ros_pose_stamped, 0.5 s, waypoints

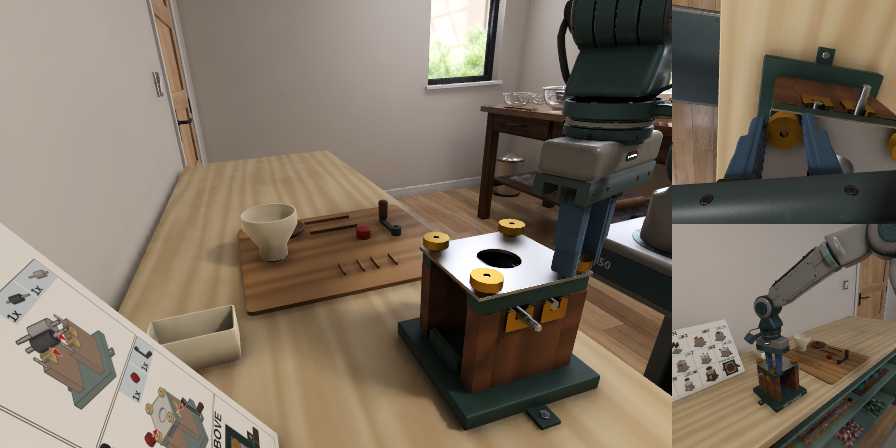R 506 133 156, 0 0 -100, 98 22 0, 29. Base. Camera 824 374 342, -25 -89 -39, -95 30 -6
pose: {position: {x: 0.5055, y: 0.1334, z: 0.1562}, orientation: {x: 0.624, y: 0.781, z: -0.001, w: 0.000}}
gripper: {position: 0.0290}
base: {forward: 0.0000, left: 0.0000, turn_left: 0.000}

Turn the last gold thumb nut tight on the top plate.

pose: {position: {x: 0.5050, y: 0.1328, z: 0.1570}, orientation: {x: 0.946, y: 0.323, z: -0.001, w: 0.000}}
gripper: {position: 0.0000}
